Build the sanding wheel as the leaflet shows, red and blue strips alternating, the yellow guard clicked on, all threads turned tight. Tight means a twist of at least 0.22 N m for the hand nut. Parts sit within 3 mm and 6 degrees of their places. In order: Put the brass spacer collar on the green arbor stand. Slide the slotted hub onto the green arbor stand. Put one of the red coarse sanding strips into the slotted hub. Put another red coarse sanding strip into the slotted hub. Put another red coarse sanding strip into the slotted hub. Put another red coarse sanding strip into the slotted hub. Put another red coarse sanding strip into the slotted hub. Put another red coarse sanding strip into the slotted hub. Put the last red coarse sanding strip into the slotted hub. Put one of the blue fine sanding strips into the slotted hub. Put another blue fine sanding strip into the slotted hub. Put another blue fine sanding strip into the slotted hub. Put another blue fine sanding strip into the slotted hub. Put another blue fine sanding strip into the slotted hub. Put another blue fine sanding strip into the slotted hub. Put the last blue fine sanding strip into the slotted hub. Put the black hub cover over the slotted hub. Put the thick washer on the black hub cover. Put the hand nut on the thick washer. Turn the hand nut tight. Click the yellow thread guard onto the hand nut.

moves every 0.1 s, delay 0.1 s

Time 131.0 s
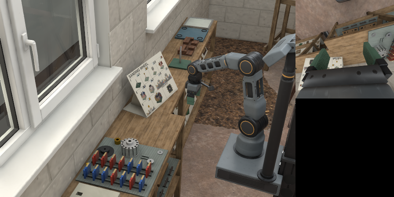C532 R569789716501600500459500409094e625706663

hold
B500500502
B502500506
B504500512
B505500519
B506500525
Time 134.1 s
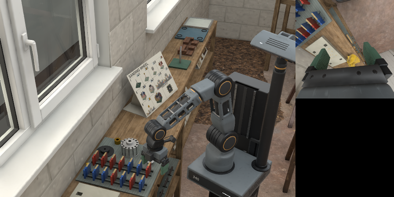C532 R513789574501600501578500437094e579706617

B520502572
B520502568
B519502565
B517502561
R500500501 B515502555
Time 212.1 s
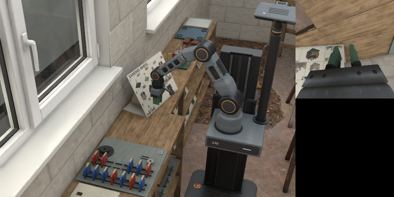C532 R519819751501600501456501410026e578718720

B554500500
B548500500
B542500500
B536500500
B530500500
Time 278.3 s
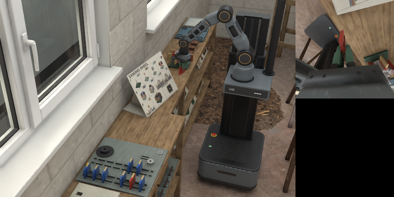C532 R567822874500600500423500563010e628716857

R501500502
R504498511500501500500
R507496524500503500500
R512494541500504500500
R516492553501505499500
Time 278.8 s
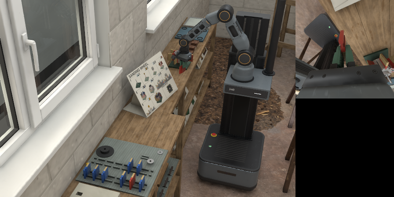C532 R569821879500600500424500565010e629715859

R518491561501506499500
R519492563501507499500
R519492564501507499500
R519493564501507499500
R518494564501506499500
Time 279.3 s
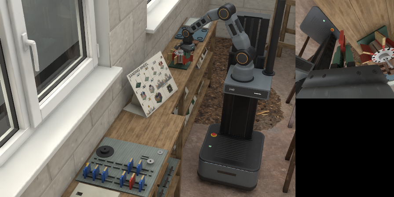C532 R578817910502600500431501573010e633717871

R518495564501506499500
R517497564501507499500
R515499565501507499500
R511502563500507500500
R507505558500507501500
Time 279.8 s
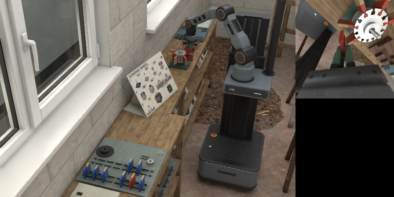C532 R587815944503600500441502581010e633725887

R500507543501505501500
R495507527501503502500
R494504513
R498502505500501501500
hold
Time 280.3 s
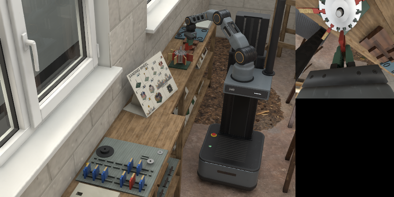C532 R587818964501600500448501585010e631737899

hold
R498500501500498500500
R496502502500497500500
R497507501
R499513500500499500500
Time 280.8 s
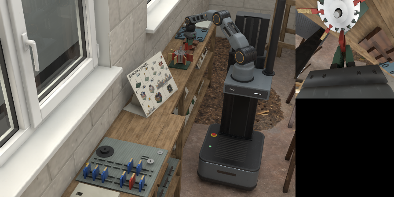C532 R586818965500600500446500584010e631738900

R500520500
R500527500
R502529498500504500500
R504524494500511500500
R507516486500521500500
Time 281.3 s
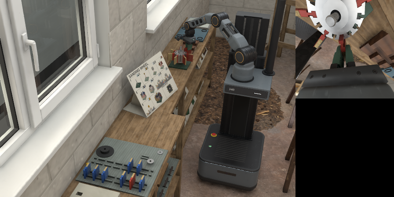C532 R586829965500600500447500585010e629743902

R508510481500529500500
R506504482500527500500
R504501486500520500510
R502501492500510500505
R501502497
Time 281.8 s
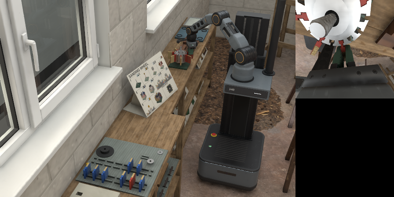C532 R589835957500600500487500599010e630738899

hold
hold
hold
R500499500500500500500
hold
hold
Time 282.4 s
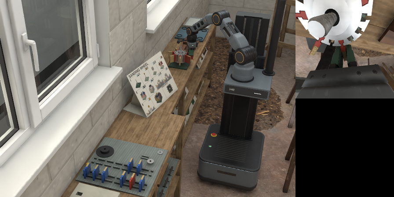C532 R589835956500600500490500599015e630738899

hold
R500490499500500500512
R499481497
R497478488500498500500
R495481477500496500500
R492487462500494500500
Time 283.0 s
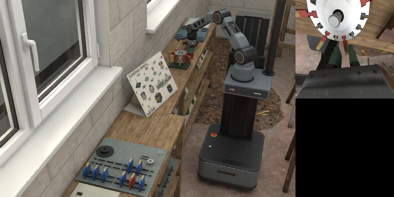C532 R589829954500600500489500599027e631734896

R489493449500492500500
R487498442500490499500
R486502439499490499500
R487505439499490500500
R487506439500490500500
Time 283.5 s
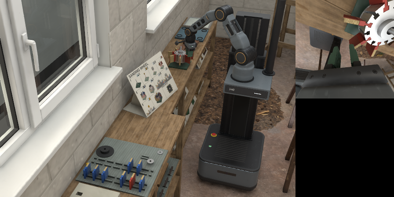C532 R583825928500600500474500596027e631723881

R487506439500490500500
R486507439499490500500
R486508438499490500500
R487508439499491500500
R487508438499490500500
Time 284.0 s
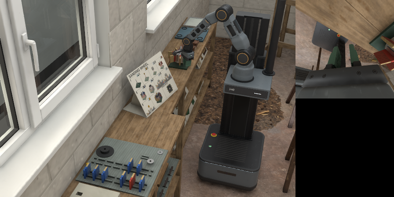C532 R576829895500600501456500590027e628718867

R486508439499490500500
R487508443499491500500
R488507448499492500500
R491505460500494500500
R494504473500496501500
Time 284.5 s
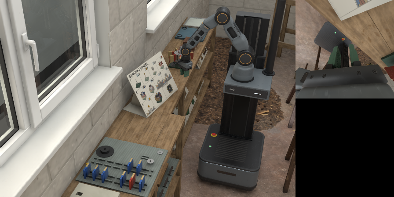C532 R570833864501600500441500581027e623718854

R497502486499498501500
R499501496499499500500
R499500500
hold
hold
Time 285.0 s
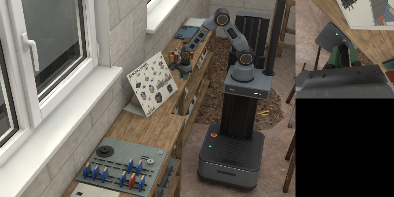C532 R568834857500600500438500579027e622719851

B503500500
B510500500
B518500500
B525500501
B532500501
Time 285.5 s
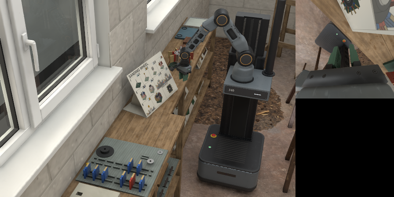C532 R567834853500600500438500579027e621719847

B539500501
B545500501
B551500501
B555500501
B561500501
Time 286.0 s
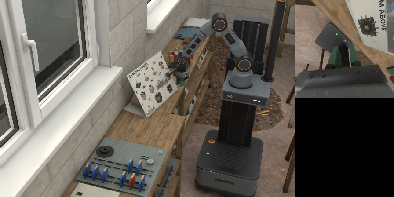C532 R560834832500600500438500578027e614719827

B565500502
B567500502
B569500502
B571500502
B574500502
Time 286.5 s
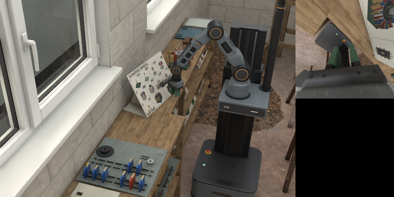C532 R549834799500600500437500578027e602719793

B574500502
B572500501
B571500501
B569500502
B567500502
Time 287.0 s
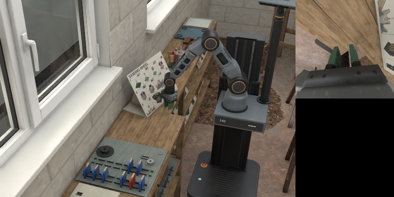C532 R537834761500600500437500578027e590719756

B562500501
B559500501
B554500501
B549500501
B542500501
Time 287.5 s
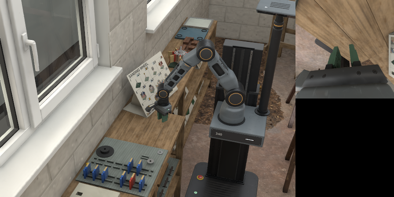C532 R526834729500600500437500577027e580719724

B535500501
B529500501
B522500501
B515500500
hold
